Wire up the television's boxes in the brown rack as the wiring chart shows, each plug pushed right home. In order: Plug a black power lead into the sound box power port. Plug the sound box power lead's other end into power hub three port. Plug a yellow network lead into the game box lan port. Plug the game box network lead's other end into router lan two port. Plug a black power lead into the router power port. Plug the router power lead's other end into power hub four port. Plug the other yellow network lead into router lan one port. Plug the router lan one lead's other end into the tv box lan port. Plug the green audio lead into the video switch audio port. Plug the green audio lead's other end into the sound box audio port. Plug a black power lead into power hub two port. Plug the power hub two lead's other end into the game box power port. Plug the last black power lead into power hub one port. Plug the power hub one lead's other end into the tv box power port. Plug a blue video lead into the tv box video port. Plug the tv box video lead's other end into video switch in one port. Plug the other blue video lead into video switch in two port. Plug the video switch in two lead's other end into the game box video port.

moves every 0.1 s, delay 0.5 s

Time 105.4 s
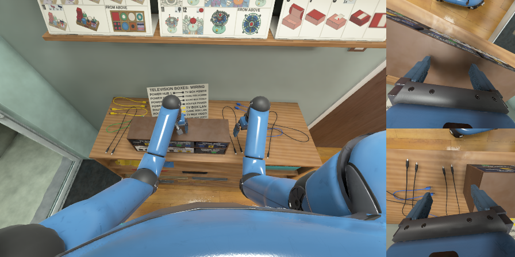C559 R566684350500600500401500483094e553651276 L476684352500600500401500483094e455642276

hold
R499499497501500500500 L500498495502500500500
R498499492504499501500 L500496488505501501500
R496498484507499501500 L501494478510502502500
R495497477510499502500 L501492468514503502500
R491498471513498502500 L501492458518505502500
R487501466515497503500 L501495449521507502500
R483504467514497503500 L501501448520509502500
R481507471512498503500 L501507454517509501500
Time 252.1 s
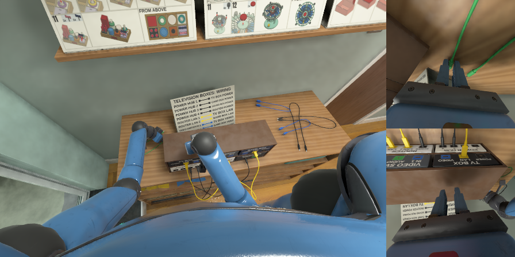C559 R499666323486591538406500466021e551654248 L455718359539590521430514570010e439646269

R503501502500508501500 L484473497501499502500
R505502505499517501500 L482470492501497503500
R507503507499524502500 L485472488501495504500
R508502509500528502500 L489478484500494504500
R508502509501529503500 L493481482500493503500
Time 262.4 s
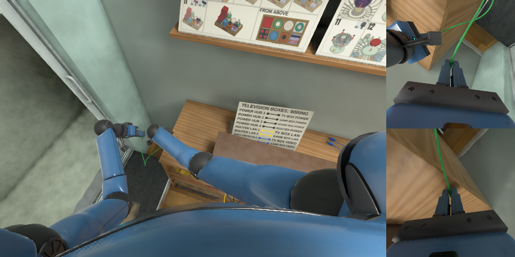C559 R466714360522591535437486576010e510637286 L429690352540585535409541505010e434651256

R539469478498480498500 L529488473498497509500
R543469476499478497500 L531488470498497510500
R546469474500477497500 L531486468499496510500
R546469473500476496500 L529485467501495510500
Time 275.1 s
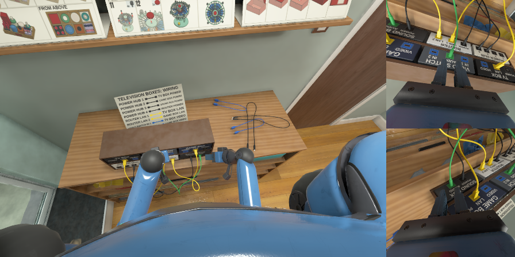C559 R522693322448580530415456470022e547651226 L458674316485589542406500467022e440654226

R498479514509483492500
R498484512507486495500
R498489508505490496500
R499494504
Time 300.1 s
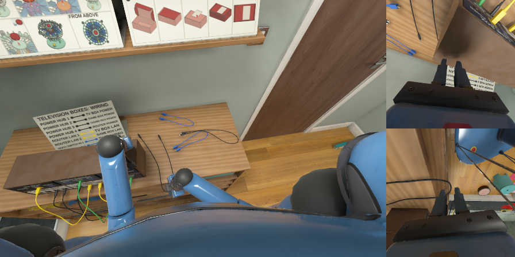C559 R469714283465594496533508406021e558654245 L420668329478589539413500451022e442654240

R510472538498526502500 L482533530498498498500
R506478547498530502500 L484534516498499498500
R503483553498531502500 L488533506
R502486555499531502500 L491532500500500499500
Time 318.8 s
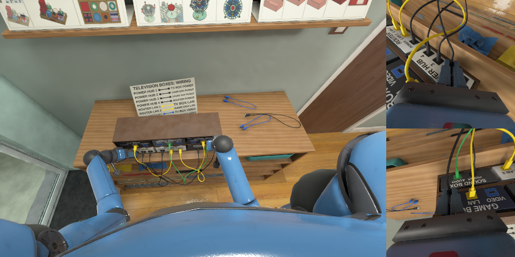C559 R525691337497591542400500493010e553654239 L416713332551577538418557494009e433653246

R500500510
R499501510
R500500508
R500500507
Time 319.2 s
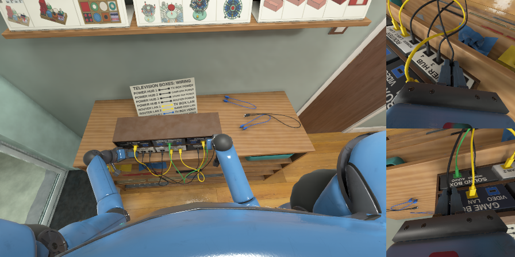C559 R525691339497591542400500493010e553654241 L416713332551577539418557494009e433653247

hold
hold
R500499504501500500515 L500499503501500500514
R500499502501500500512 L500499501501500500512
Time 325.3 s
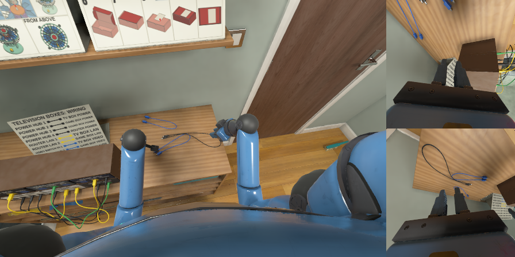C559 R523667340461586534435501424022e548654250 L426665326461585536458518411021e442654235

hold
hold
hold
hold
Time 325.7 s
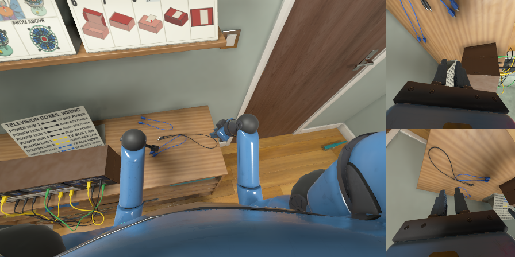C559 R523667341462586534435501424022e549654251 L426665326461585536458518411021e443654235

hold
hold
hold
R500505500e500505500 L500505500e500505500
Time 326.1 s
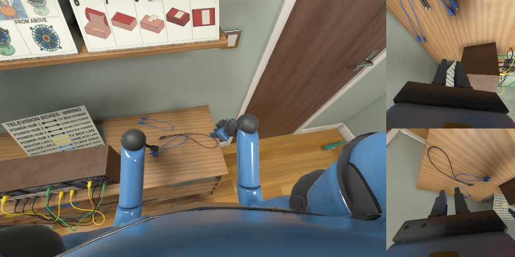C559 R523667341462586534435501424022e549654251 L426665326461585536458519411021e443654235

R501514500e500514500 L501513500e500514500
R500520500e500520500 L500519500e500520500
R500520500e500521501 L500520500e500521500
R500516500e500518501 L500517500e500518501
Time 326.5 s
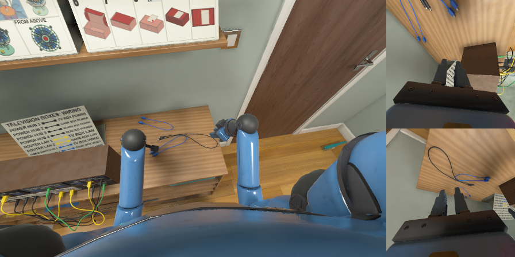C559 R523666341462586534435501424022e549654251 L427665326461585536458519411021e443654235

R500508500e500510501 L500509500e500510501
hold
hold
hold
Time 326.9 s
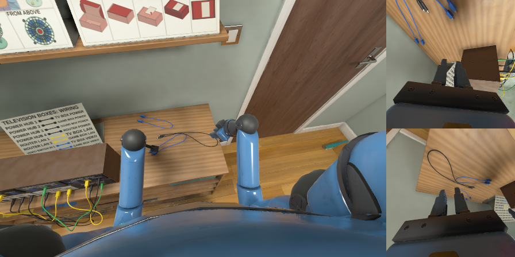C559 R523667341462586534435501424022e549654250 L426665326461585536458519411021e443654235

hold
L503507508499497499495
L506515517498493497500
L510522526496490495500
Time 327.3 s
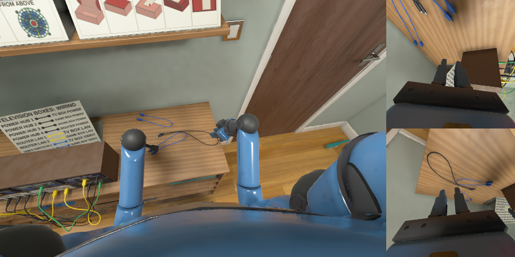C559 R523666341462586534435501424022e549654251 L427665326461585536458519411021e443654235

L513527532495487494506
L517528536494483495500
L520527537493481495500
L520525535493481496500
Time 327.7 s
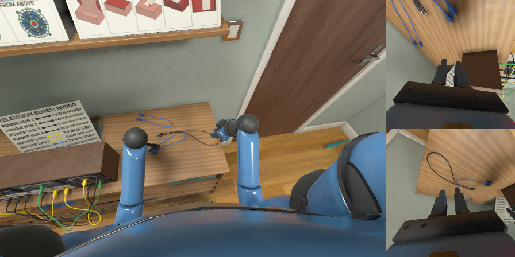C559 R523666341462586534435501424022e549654251 L428668330461586533463518409020e444654240

L520522531494481497500
L519518526495481499500
L517516521496482500500
L514517516497486500500
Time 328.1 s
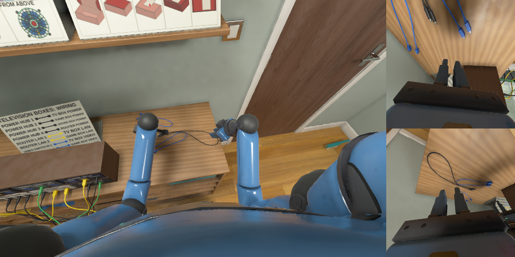C559 R523667341462586534435501424022e549654251 L435681345462591515488511401016e447650260

L511517511498489500500
L508517506499493500500
L505515503500496499500
L502509501
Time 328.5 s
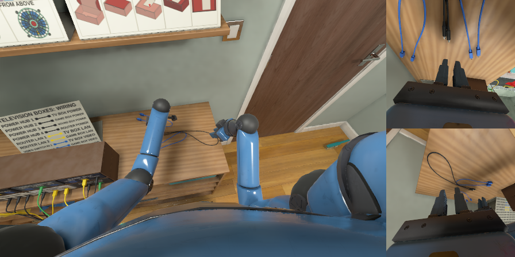C559 R523667341462586534435501424022e549654251 L443690357462592495517502401016e451639281

hold
L500500499500500500500
hold
L498501499
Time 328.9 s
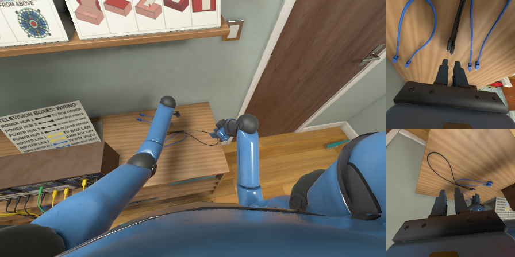C559 R523667341462586534435501424022e549654251 L446697360462592488529500404016e454633289

L490508497500498500500
L483516493500497500500
L483519493
L488518496
L494514498
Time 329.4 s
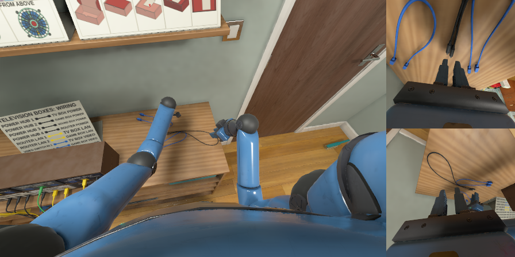C559 R523667341462586534435501424022e549654251 L446698360463592488529500404016e454633289

L500508500
L506503502
L510501503
L512500504
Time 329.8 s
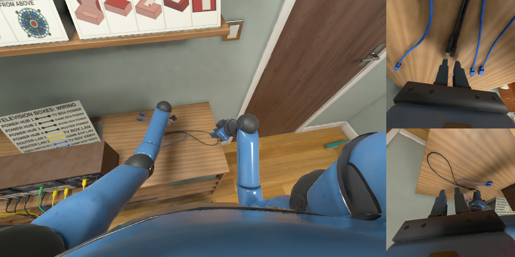C559 R523666341462586534435501424022e549654251 L440706358463592487532499405016e451634288

L513499504
L513500504
L512500504
L508500502
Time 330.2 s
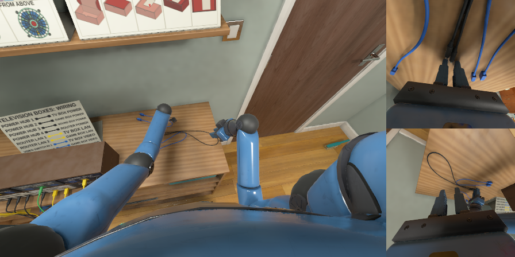C559 R523667341462586534435501424022e549654251 L442708358463592487532500405016e452633289

L504500501
hold
hold
L500500500500500500484
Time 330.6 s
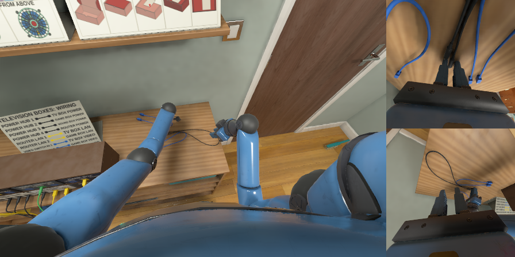C559 R523667341462586534435501424022e549654251 L447708360463592487532500405016e454630293

hold
R500500500
hold
hold
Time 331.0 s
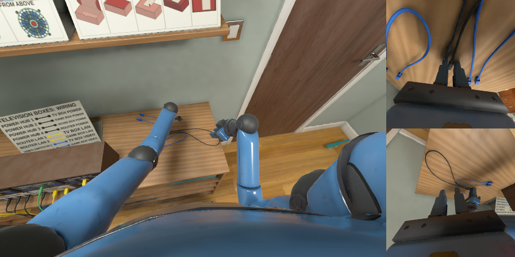C559 R523667341462586534435501424022e549654251 L448708360463592487532500405016e455629293

hold
hold
hold
L498491500
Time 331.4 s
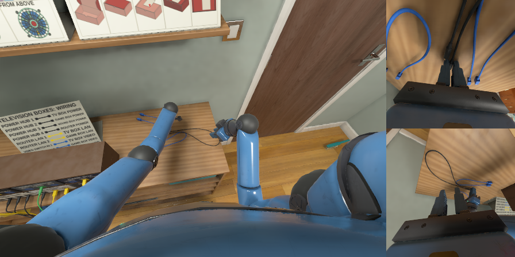C559 R523667341462586534435501424022e549654251 L448708360463592487532500405010e455629293

R500500500 L496482500
R497501502500498500500 L493475498501504500500
R494503505500495499500 L491471496501508499500
R489506510499492499500 L490469493500515499500
R484509515499488499500 L489469491500521499500
R480510517499486499500 L489470487500525500500
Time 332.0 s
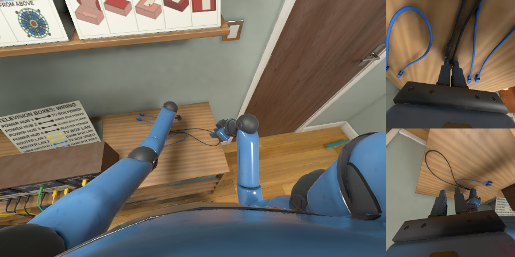C559 R523667341462586534435501424022e549654251 L447704360463592487532500405010e454631291

R478509517499485498500 L489471483500527500500
R476508517499484498500 L489471480501527501500
R474508517499484499500 L489472478501528502500
R471509518500485500500 L490473476500529503500
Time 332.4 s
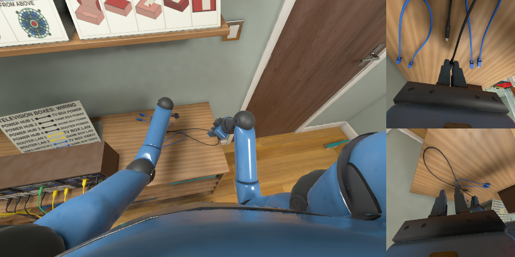C559 R518669345459587528445501416022e548654257 L443691358463593497511501401010e451639281

R468511519500485500500 L490474474500529503500
R464512519499484499500 L491477474500529503500
R460514519500484499500 L493479474500529502500
R455516518500485499500 L495482477501529502500
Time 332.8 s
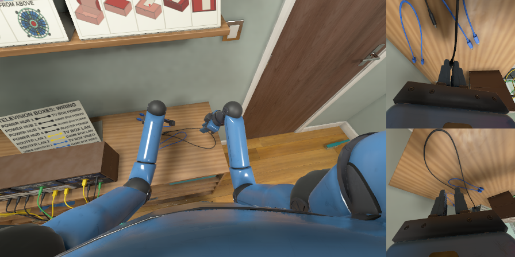C559 R508674353456588516467500406022e546652270 L439679349465593514469503405010e448648266

R451517515500485498500 L498485479501529502500
R448518510501485498500 L500486481502528502500
R449519505501487498500 L501487482503526501500
R456519501501489499500 L502488485503522502500
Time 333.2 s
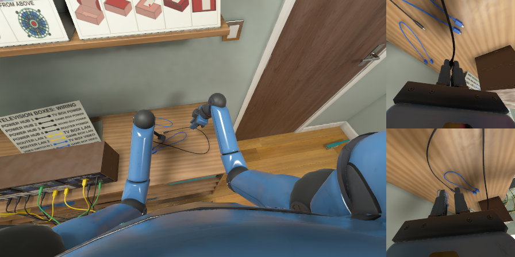C559 R492679361454589504490500400022e539647284 L435668338471591529431501427010e445652251

R464518498501492499500 L502490489502516502500
R475517497501496499500 L502494494501509501500
R484515498 L501498498
R493510499500500500500 L500500500500501500500
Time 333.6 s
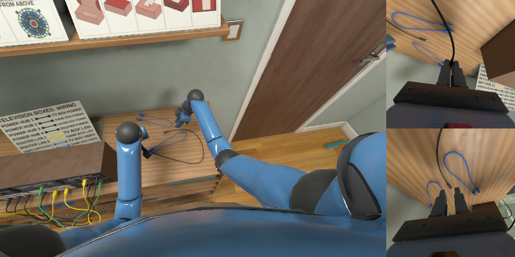C559 R470688366457590494513499401022e528638297 L435662329484590542407501462010e443654239

L500500500
hold
hold
hold
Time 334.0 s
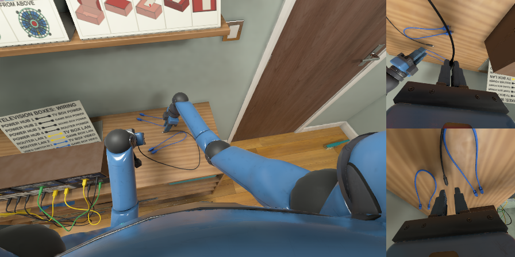C559 R458695365459591491521500402022e521633301 L436659326489588546403500477010e443654235

hold
L501500500
hold
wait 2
R498511505500502500500
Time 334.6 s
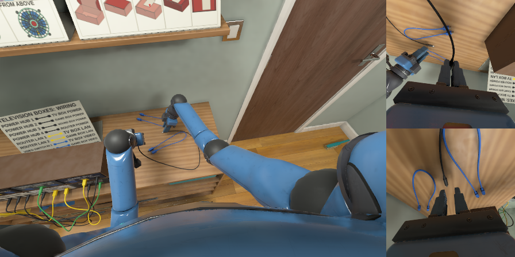C559 R457696365459591491521500402022e520633301 L436659326490588546403500478010e443654235

R496522509501503501500
R496523507
R499520503500501500500
R500514501
R500508500
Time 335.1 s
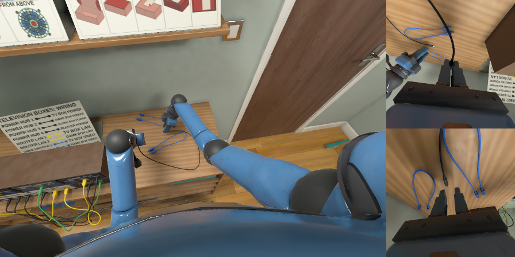C559 R457697365459591491520500402022e520632302 L436659326490588546403500478010e443654235

R500503499
hold
hold
R500500500500500500478
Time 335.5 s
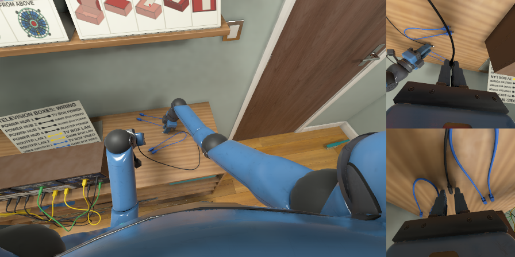C559 R456707367458590492518500402022e517627306 L436659326490588546403500478010e443654235

hold
hold
hold
hold
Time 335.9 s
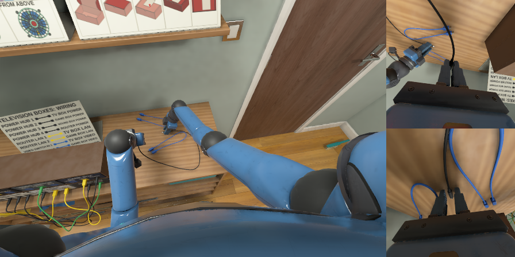C559 R456708367458590492518500402022e517627307 L436659326490588546403500478010e443654235

hold
hold
hold
R502490502
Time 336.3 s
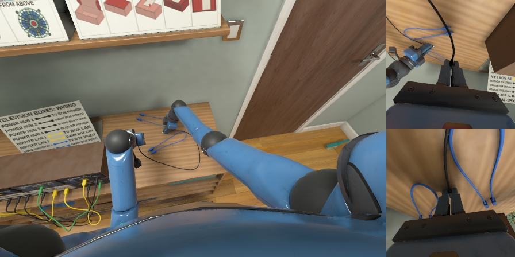C559 R456708367458590492518500402010e517627307 L436659326490588546403500478010e443654235

R505479504
R511469505500502500500
R518463505500505500500
R527462503500510500500
R535462502500516499500
R542464499500522499500
R547465495500526500500
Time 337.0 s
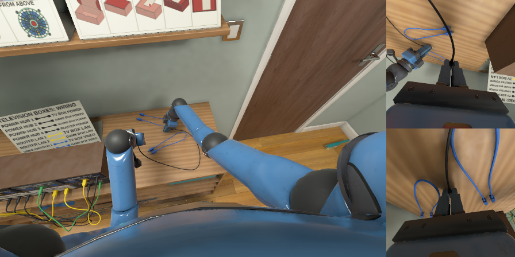C559 R457702369458591493517500402010e520631304 L436659326490588546403500478010e443654235

R549467490500529501500
R550470486500530501500
R548474481501531501500
R546477477501531501500
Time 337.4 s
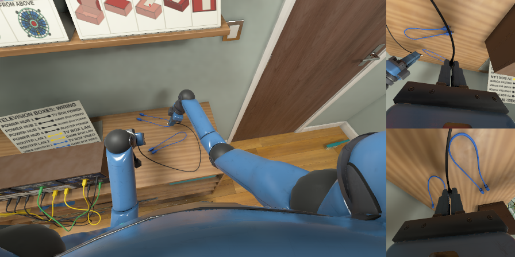C559 R470685370458591502498501400010e529640295 L436659326490588546403500478010e443654235

R543480473500531501500
R541483472500532501500
R539486471501531501500
R537489471502530501500
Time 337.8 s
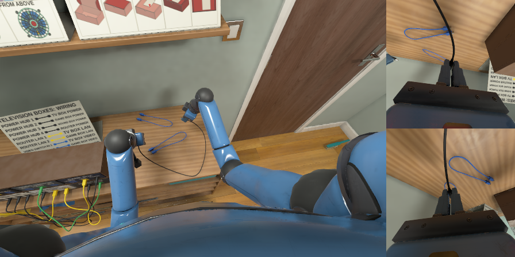C559 R491671365462590521456502410010e539648280 L436659326490588546403500478010e443654235

R533490475502527501500
R528491479502523501500
R521493483502518501500
R515495487502513501500
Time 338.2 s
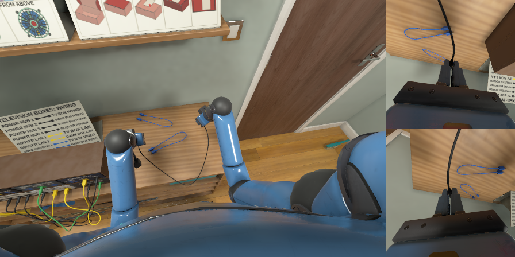C559 R510663353474589537420501440010e545653264 L436659326490588546403500478010e443654235

R508497494
R503499498500502500500
hold
hold
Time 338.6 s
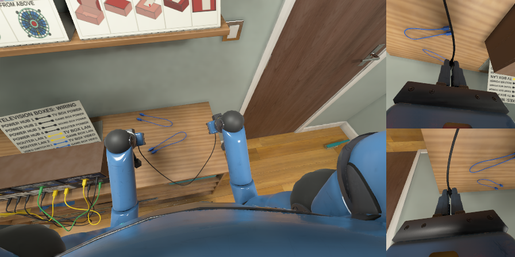C559 R523658343488587548403501474010e548654252 L436659326490588546403500478010e443654235

hold
B500503501
R500500500 B500508503
B499514504
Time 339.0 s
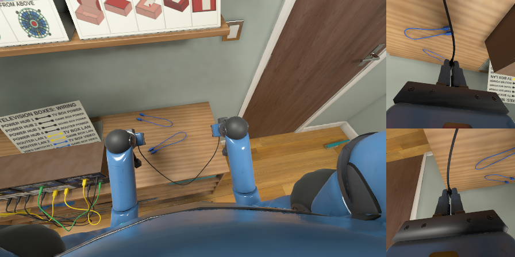C559 R527657340491586550402500483010e549654250 L436659326490588546403500478010e443654235

B498519506
B498525509
B498530511
B498535511
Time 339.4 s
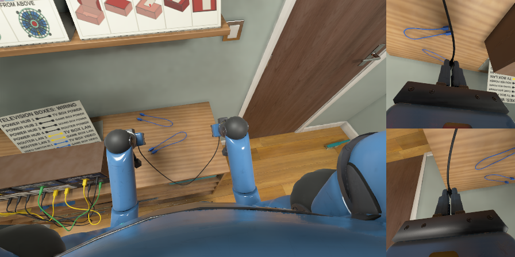C559 R526657340491586549402500483010e548654249 L435659326489588546403500478010e442654235

B497540513
B497544515
B496547516
B496551517
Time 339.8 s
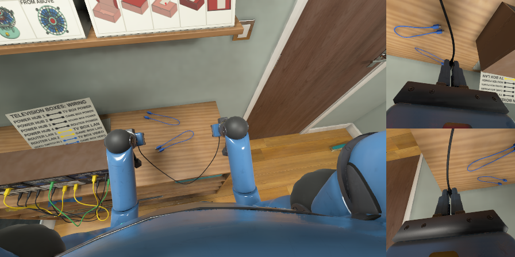C559 R526657340491586550402500483010e549654250 L436659326490588546403500478010e442654235

B496553518
B496555518
B495558519
B495559520
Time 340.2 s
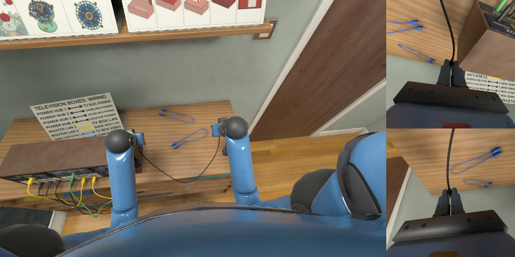C559 R526657340491586549402500483010e549654249 L436659326490588546403500478010e442654235

B495559520
B496559520
B496559520
B495558520
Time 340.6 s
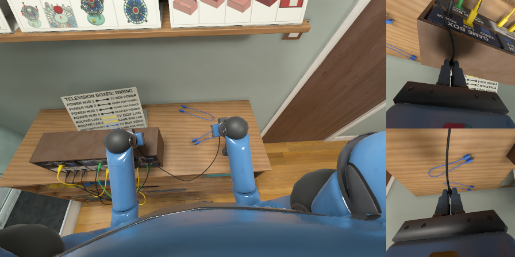C559 R526657340491587549402500483010e549654249 L436659326490588546403500478010e442654235

B495556519
B496554518
B496552517
B496548516
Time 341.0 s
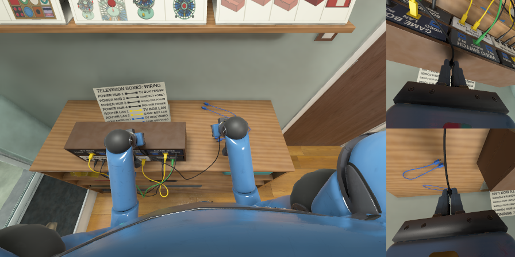C559 R527657340492586550402500483010e549654250 L436659326490588546403500478010e443654235

B497544515
B497541514
B497537512
B498531511
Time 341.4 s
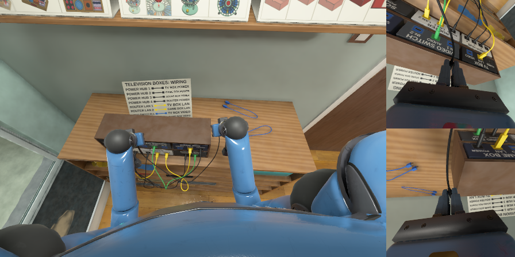C559 R527657340492586550402500483010e550654250 L436659326490588546403500478010e443654235

B499526509
B499521507
B499516505
B499510503
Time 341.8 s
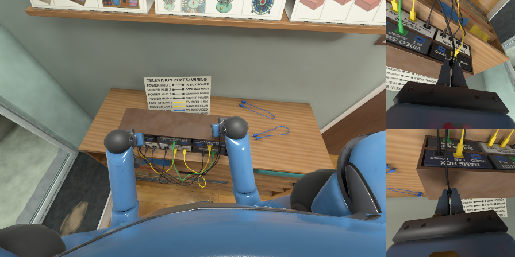C559 R527657340492586549402500483010e550654249 L436659326490588546403500478010e443654235

hold
hold
B500501501
B500502501
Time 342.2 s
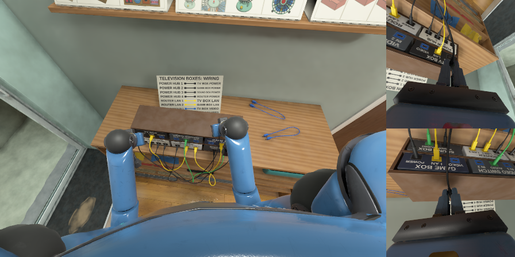C559 R527657340492586550402500483010e550654250 L436659326490588546403500478010e443654235

B500503501
B500504501
B500505502
B500506502
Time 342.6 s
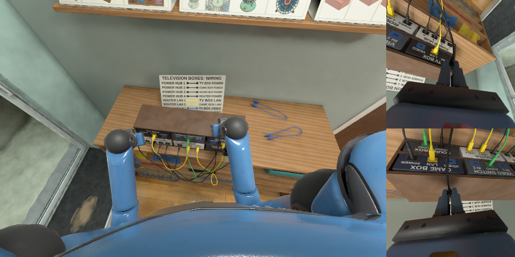C559 R526657340491586550402500483010e549654250 L436659326490588546403500478010e442654235

B499507502
B499507502
B499507503
B500508503
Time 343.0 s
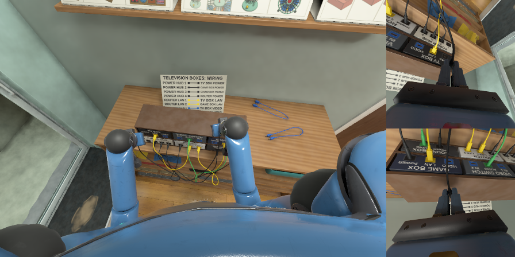C559 R527657340492586550402500483010e549654250 L436659326490588546403500478010e443654235

B500509503
B500510503
B499510503
B499510503
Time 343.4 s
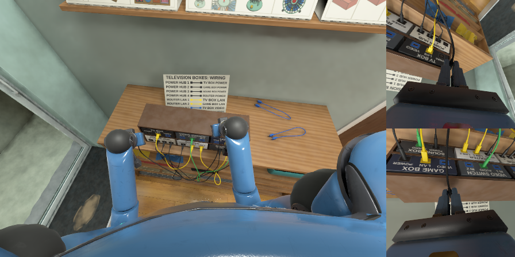C559 R526657340491586550402500483010e549654250 L436659326490588546403500478010e443654235

B499510504
B499511504
B499511504
B500511503
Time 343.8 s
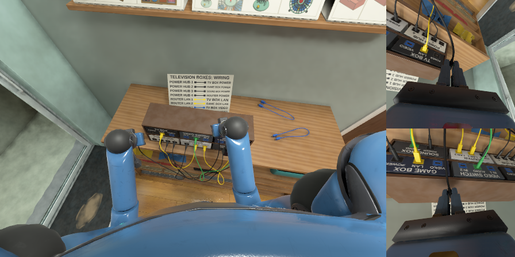C559 R527657340491586549402500483010e549654249 L436659326490588546403500478010e443654235

B500510503
B499510504
B499510504
B499510503
